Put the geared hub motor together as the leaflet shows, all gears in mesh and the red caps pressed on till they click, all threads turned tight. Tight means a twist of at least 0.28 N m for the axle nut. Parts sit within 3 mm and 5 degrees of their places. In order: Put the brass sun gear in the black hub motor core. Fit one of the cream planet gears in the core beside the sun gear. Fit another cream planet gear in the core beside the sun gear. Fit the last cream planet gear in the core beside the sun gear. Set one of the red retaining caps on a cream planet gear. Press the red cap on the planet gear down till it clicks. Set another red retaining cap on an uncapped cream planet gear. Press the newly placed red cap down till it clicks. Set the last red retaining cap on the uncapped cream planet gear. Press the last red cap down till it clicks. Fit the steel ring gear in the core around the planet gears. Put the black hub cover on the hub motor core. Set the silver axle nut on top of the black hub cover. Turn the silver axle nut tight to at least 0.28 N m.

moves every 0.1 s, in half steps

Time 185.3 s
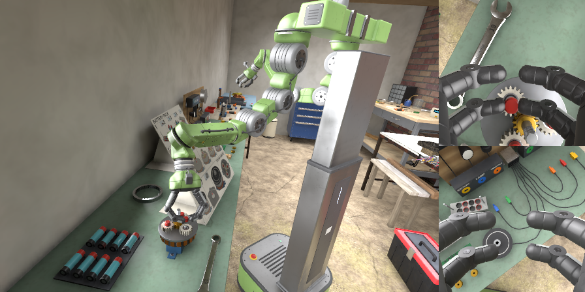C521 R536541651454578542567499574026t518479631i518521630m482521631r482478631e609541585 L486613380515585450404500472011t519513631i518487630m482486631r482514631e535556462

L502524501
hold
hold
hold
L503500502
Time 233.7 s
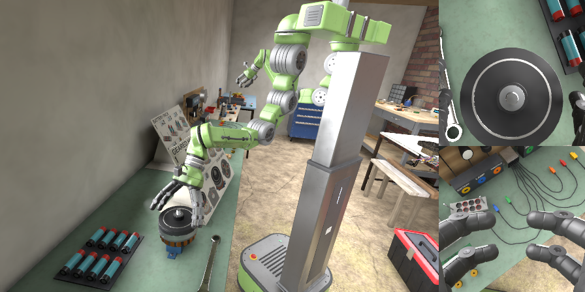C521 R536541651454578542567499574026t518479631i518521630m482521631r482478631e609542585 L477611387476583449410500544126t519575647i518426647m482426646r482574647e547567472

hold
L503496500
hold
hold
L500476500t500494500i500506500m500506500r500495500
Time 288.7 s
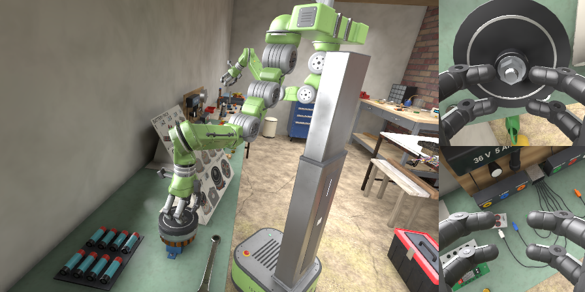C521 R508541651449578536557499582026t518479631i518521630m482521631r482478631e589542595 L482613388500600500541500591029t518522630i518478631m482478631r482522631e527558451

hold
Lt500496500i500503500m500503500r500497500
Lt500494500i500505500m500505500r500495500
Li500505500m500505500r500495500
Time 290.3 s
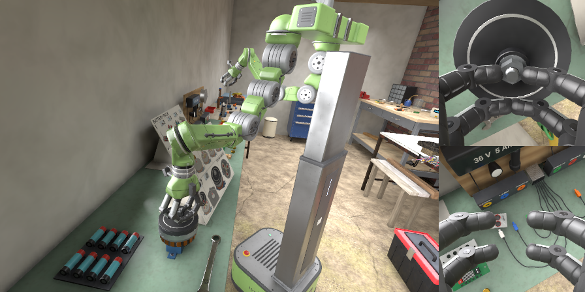C521 R508541651449578536557499582026t518479631i518521630m482521631r482478631e589542595 L481613386500600500575500567015t518515630i518485630m482495630r482506630e526556449

L490498493500598503500t501481487i500528480m500527477r500473477
L489496494501602501500t500476482i500534471m500533467r500467468
L487496499500602500500m500532468
L487496501499602501500t499476482i500536469m500533468r500467468
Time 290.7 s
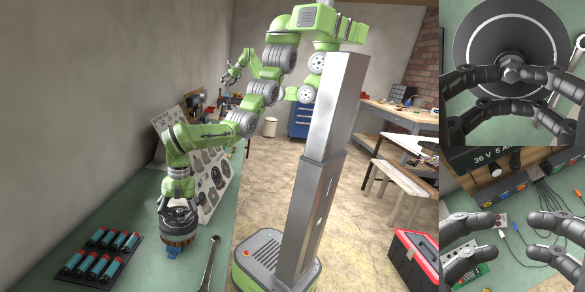C521 R508541650449578536557499582026t518479631i518521630m482521631r482478631e589542595 L478613385500600501600500500013t519513630i518484631m482495630r482505630e524553447

L487496504499602501500t499477482
L487496507500600500500
L489498509500600500500
L492498511500602500500
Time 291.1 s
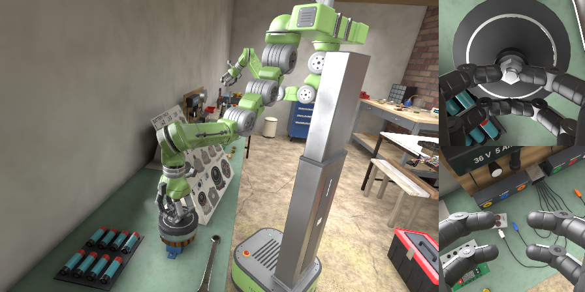C521 R508541650449578536557499582026t518479631i518521630m482521631r482478631e589542595 L475613386500600500574500433013t519513630i518484631m482495630r482505630e523552447

L494496514499602501500
L497496517499600501500
Re499498499 L500496517500600500500e500512508
L504496518500602500500
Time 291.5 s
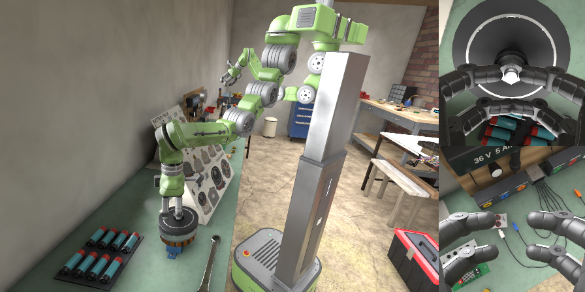C521 R508542651449578536557499582026t518479631i518521630m482521631r482478631e590542595 L473613389500600500511500401013t519513630i518484631m482495630r482505630e522553449

L507496518500602500500
L510496516500600500500
L513496516501596501500
L514496511501580501500
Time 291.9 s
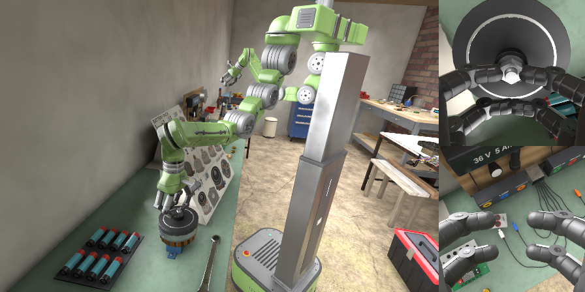C521 R508541651449578536557499582026t518479631i518521630m482521631r482478631e590542595 L474613392500600501443500418013t519513631i518485631m482495630r482505630e523555451

L513496507499560501500
L511498503499532501500
L508496500500512500500
hold
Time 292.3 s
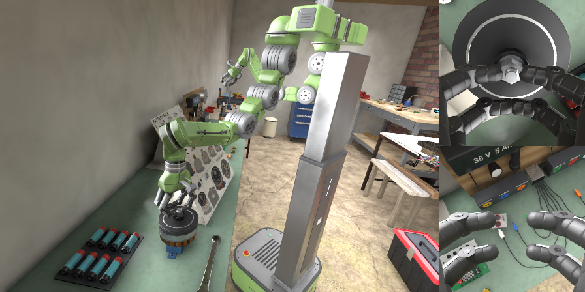C521 R508542651449578536557499582026t518479631i518521630m482521631r482478631e590542595 L475613393500600501427500432013t519513631i518485631m482495630r482505630e524556452

R504498499
hold
L508498500497506500500
L510498501497518500500
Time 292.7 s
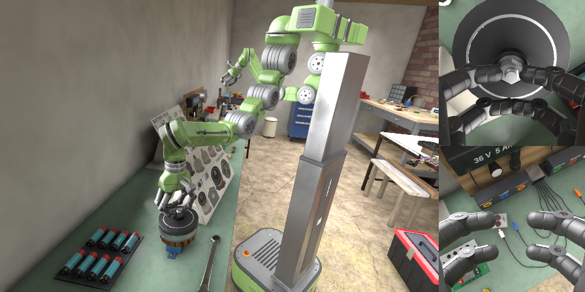C521 R508541650449578536557499582026t518479631i518521630m482521631r482478631e590542595 L475613393500600500424500435013t519513631i518485631m482495630r482505630e524556452

L511496503499528501500
L513496501499536501500
L513498501499542501500
L516496501500546500500
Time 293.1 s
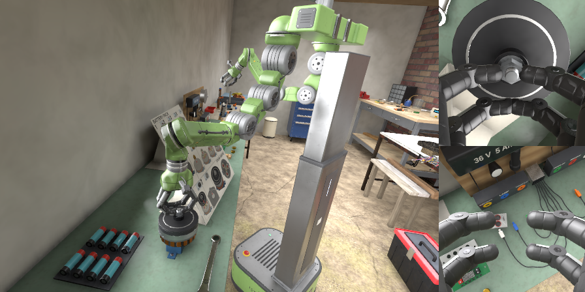C521 R508541651449578536557499582026t518479631i518521630m482521631r482478631e590542595 L476613394500600500409499458013t519513631i518485631m482495630r482505630e525557454

L516496501500546500500
L514498500500546500500
L516498499499548501500
L516498499499548501500
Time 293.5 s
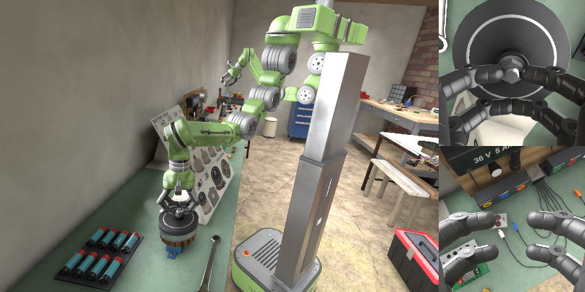C521 R508541651449578536557499582026t518479631i518521630m482521631r482478631e590542595 L477613395500600500400500492013t519514631i518485631m482495630r482505630e526557454

L516496499500548500500
L514496497500548500500
L516498496500548500500
L516496496499548501500
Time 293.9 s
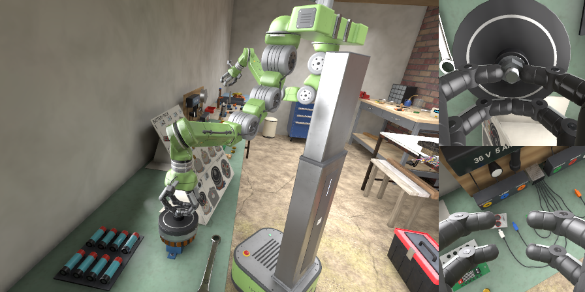C521 R508541651449578536557499582026t518479631i518521630m482521631r482478631e590542595 L479613394500600500404500527013t519514631i518485631m482495630r482505630e527557455

L514496494499546501500
L514496494500546500500
L514496494500542500500
L513496493499538501500
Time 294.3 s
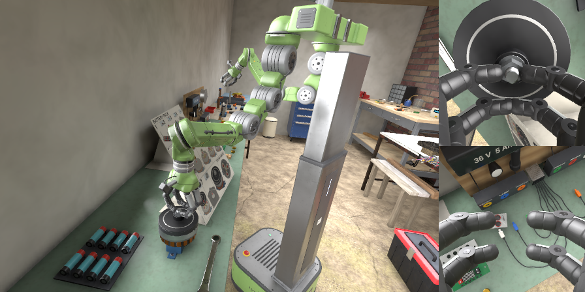C521 R508541651449578536557499582026t518479631i518521630m482521631r482478631e590542595 L481613394500600500417500556013t519514631i518485631m482495630r482505630e528557455

L511498494499532501500t499476480i501535468m500533467
L510498493500524500500i501535468
L508498494500514500500i501535467
Li501535467
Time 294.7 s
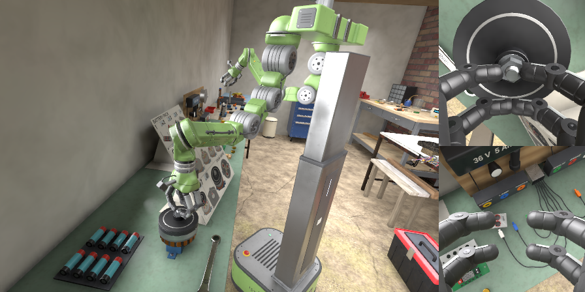C521 R508542651449578536557499582026t518479631i518521630m482521631r482478631e590542595 L481613394500600500426500568013t521514631i518485632m482495630r482505630e528557455

Li502535467
Li502535467
L503498500500500500500i502535467
Li502535467
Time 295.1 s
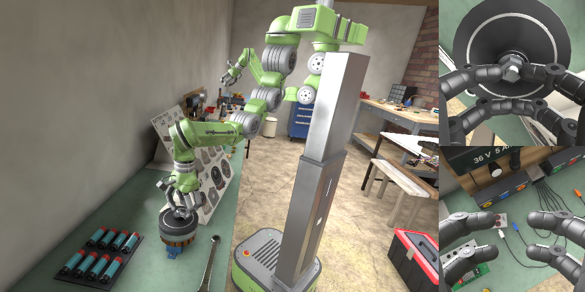C521 R508541651449578536557499582026t518479631i518521630m482521631r482478631e590542595 L481613394501600500426501568013t521513631i518484632m482495630r482505630e528557455

Li502536467
L504498499i502536467
L503498500500500500500i502536467
Li502536467
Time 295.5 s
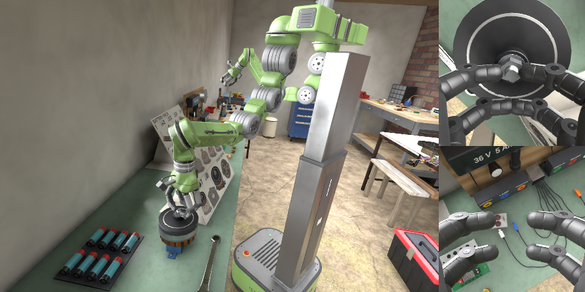C521 R508542651449578536557499582026t518479631i518521630m482521631r482478631e590542595 L481613394501600499426501567013t521513631i518484632m482495630r482505630e528557455

Lm500532467r500468468
hold
Li500535469m500530469r500470470
Lt498487492i500520488m500516488r500484488
Lt500501500i500501500m500497500r500503500
Li500499500m500496500r500504500
Lt500501499m500495500r500505500
Lt500502499i500498500m500496500r500504500
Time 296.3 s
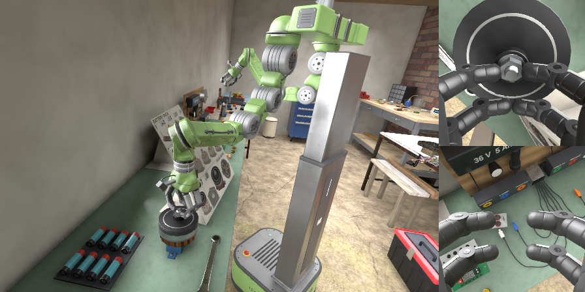C521 R508541651449578536557499582026t518479631i518521630m482521631r482478631e590542595 L481613394501600500426501567017t520516631i518483632m482492630r482509630e528557455

Lt500503499i500497499m500496500r500504500
Lt499506499i500492499m500489500r500511500
Lt499509500i500487499m500485500r500515500
Lt499512500i500485503m500482500r500517500
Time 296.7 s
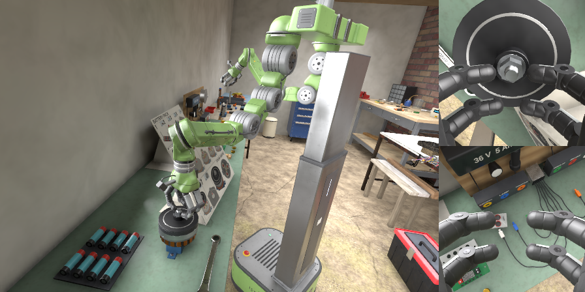C521 R508541651449578536557499582026t518479631i518521630m482521631r482478631e589542595 L481613394501600500426501568031t520522630i518475631m482482630r482519630e528557455

Lt499509501m500487500r500513500
Lt499505501i500496500
Li500501497
Li500504497r500501500
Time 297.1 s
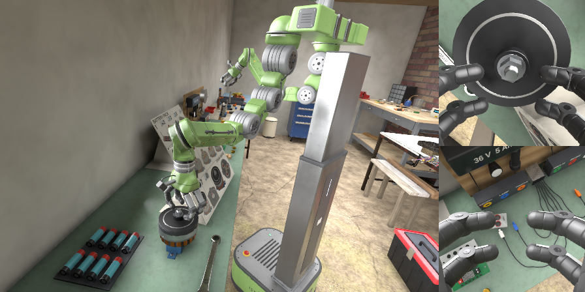C521 R508541651449578536557499582026t518479631i518521630m482521631r482478631e589542595 L481613394501600500426501568048t518531631i518468631m482469630r482532630e528557455

Lt500499499
Lm500501500r500499500
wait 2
Lt500504505i500494506m500495506r500505506
Lt500508510i500489513m500489513r500511513
Lt500511513i500489513m500489513r500511513
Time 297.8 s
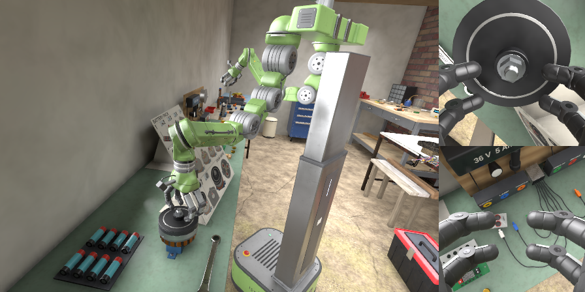C521 R508541651449578536557499582026t518479631i518521630m482521631r482478631e589542595 L481613394501600500426501568060t518537638i518461640m482461640r482540640e528557455

Lt500508509r500506508
hold
hold
hold
